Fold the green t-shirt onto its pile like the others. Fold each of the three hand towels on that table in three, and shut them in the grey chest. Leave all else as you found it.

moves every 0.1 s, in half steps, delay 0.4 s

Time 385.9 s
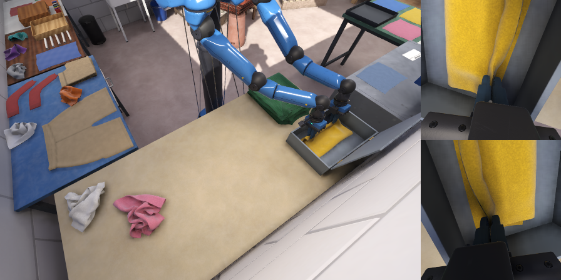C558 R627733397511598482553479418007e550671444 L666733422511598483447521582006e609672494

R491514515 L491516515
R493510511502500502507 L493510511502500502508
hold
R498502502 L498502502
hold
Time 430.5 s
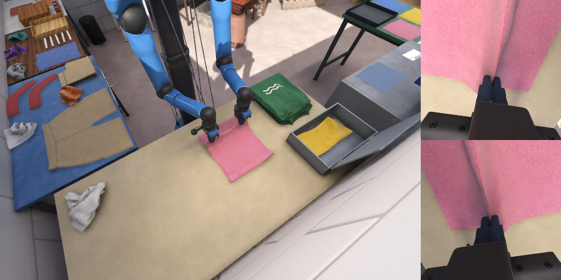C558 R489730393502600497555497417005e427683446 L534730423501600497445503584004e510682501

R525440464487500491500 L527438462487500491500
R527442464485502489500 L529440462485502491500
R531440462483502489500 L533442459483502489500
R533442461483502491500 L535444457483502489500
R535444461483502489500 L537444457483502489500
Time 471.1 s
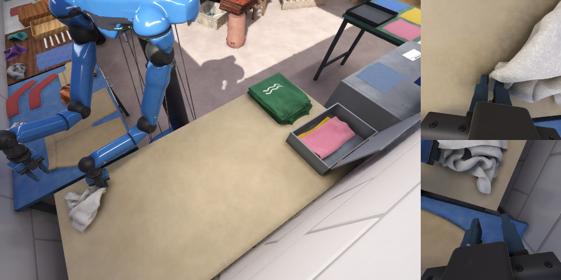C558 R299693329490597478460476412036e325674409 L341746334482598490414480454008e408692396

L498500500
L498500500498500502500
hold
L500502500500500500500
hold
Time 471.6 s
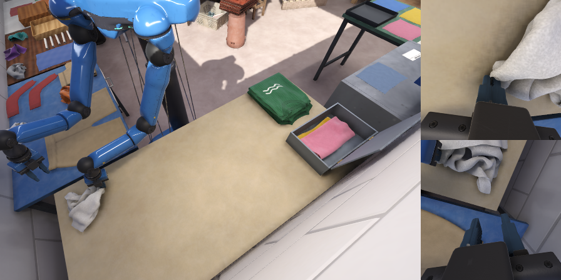C558 R299693329490597478460476412036e325674409 L339745333481598490414479454004e407691396

hold
hold
L504490500498504498500
L510478501496508496500
L516468503494512496500
L522460500492518495500
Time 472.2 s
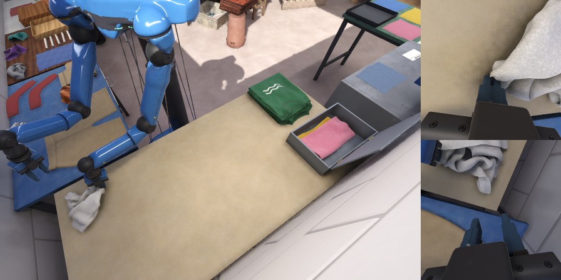C558 R299693329490597478460476412036e325674409 L339745333480598490414478454004e407692396

L526464500491522493500
L528472502493526492500
L530476500493528492500
L532478498493528490500
L534482499493530490500
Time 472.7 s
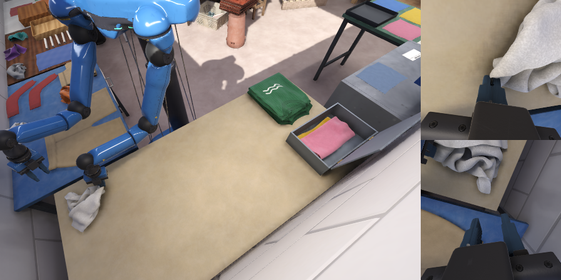C558 R299693329490597478460476412036e325674409 L343738333483597486409479466003e410693398

L534482499493530492500
L534484499493528492500
L536486499493528490500
L538486497493530490500
L538486497493530490500
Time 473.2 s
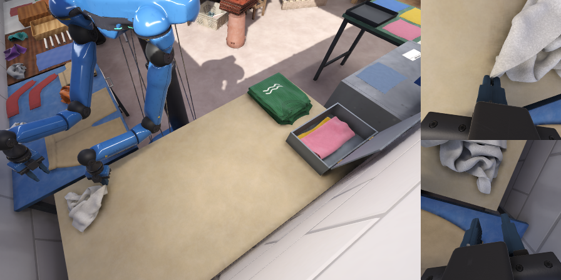C558 R299693329490597478460476412036e325674409 L352732333486598484401485493003e413696399

L538490497493528492500
L540490499493528492500
L542490499491530493500
L542490499492530495500
L544490497492530495500
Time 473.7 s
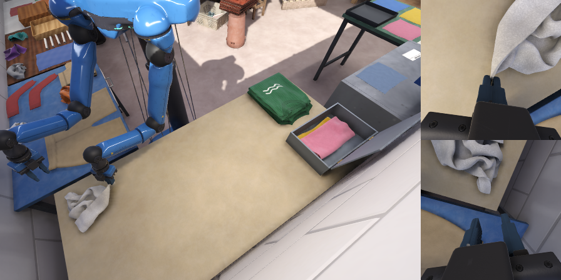C558 R299693329490597478460476412036e325674409 L361728333489598481402492519003e417697401

L546492497492530495500
L546492499492528495500
L548494498494528494500
L550494498494530494500
L548494498492530495500
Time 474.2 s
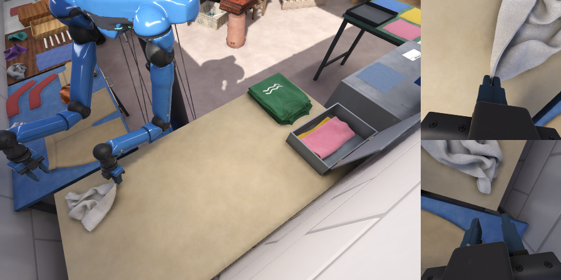C558 R299693329490597478460476412036e325674409 L374725332488597477412501548003e425701406

L540496497494524494500
L530498498496516496500
L516500499498508498500
hold
hold
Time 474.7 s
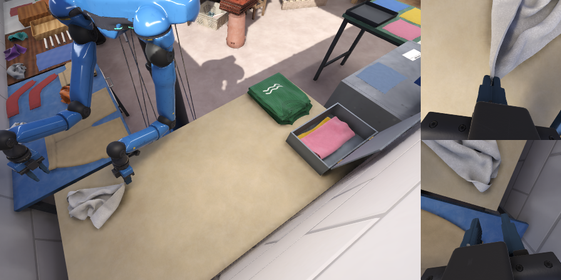C558 R299693329490597478460476412036e325674409 L387724331486595474429509570003e431703410

hold
hold
hold
L498500502
hold
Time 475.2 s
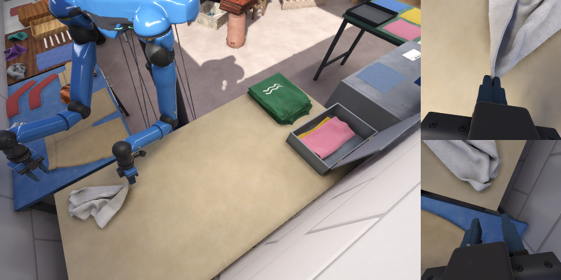C558 R299693329490597478460476412036e325674409 L390724331485595473433511574003e432703410

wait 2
B499501504
B495504515
L502498500 B489507530
B483510544
B479513555
B476515564
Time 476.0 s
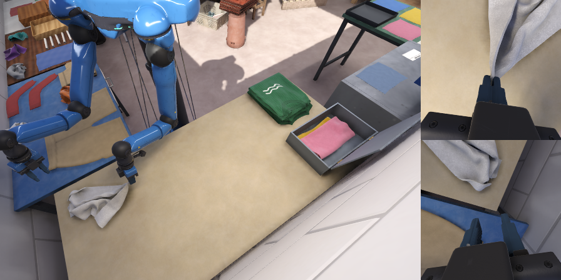C558 R300693328490597478461476411036e327674408 L391724331486595473432511573003e434703412

B475516569
B475515569
B477514565
B479512558
B483511548
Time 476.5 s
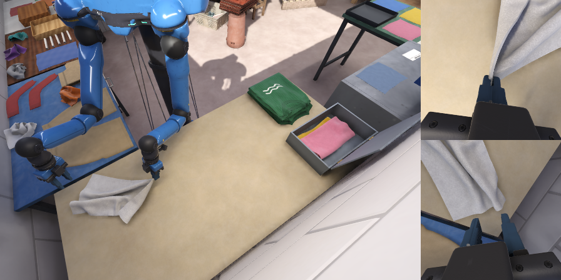C558 R341693318494597476479476405036e353674402 L430724339491595471419510558003e457703428

B488508535
B494504518
B498502509
B500504513
B499509526
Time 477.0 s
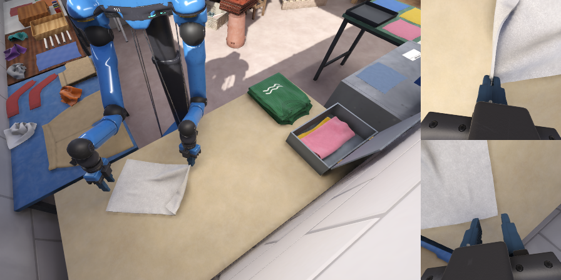C558 R384693317499597476499476403036e375674400 L466724355497595469409510540003e473703445

B498514540
B498518551
B498520561
B497522568
B496524572
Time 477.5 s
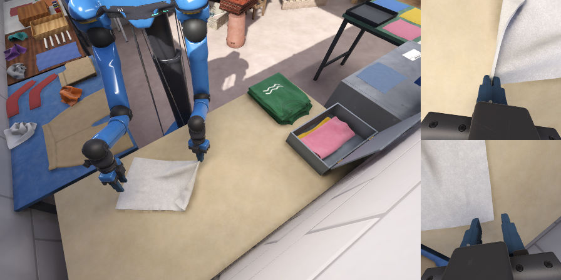C558 R402693315502597476507476403036e390674398 L480724361501595470406511532003e481703453

B496524572
B496522569
B497521565
B498519557
B498515547
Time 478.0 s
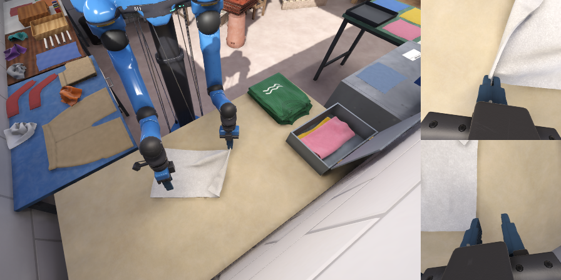C558 R458693319508597477531476408036e426674396 L523724383508595471401511508003e501703472

B498511535
B499506521
hold
hold
hold
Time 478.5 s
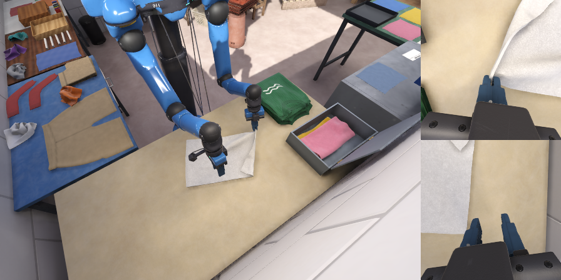C558 R505693334512597479550476417036e454674401 L554724410514595473401510486003e512703490

hold
hold
hold
hold
hold
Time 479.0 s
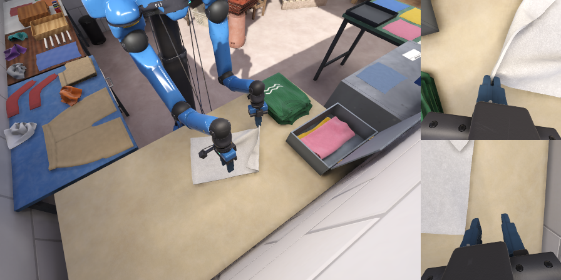C558 R509693335513597479552476418036e456674401 L556724413515595473402511484003e513703491

hold
hold
hold
hold
R511506509500496500500
